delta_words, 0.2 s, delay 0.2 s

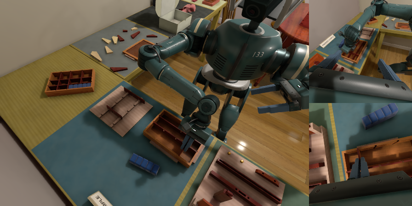R 141 604 248, -28 89 -36, -79 0 61, 4. L 362 398 332, -86 50 14, 32 29 90, 110. Base. Camera 655, 2 79 62, 100 -3 0

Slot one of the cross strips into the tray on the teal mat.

R right 1 away 1 open 16 L right 0 B500500500
